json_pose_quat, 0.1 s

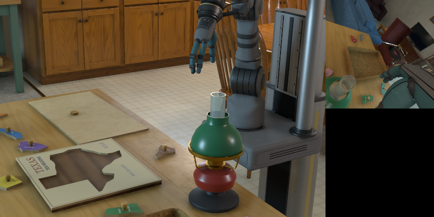R 422 279 370, -3 -1 -100, 84 54 -3, 81, tips 13 -11 103, 18 90 104, 4 89 106. Base. Camera 1151 1360 720, -46 -82 -34, -87 49 1
{"arm": {"position": [0.422, 0.279, 0.370], "rotation": [0.009, -0.479, -0.878, 0.012], "gripper": 0.081, "thumb": [0.013, -0.011, 0.103], "index": [0.018, 0.090, 0.104], "middle": [0.004, 0.089, 0.106]}, "base": [0.000, 0.000, 0.000]}

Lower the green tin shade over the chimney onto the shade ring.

{"arm": {"position": [0.434, 0.223, 0.373], "rotation": [0.009, -0.479, -0.878, 0.013], "index": [0.018, 0.089, 0.104], "middle": [0.004, 0.089, 0.105]}}
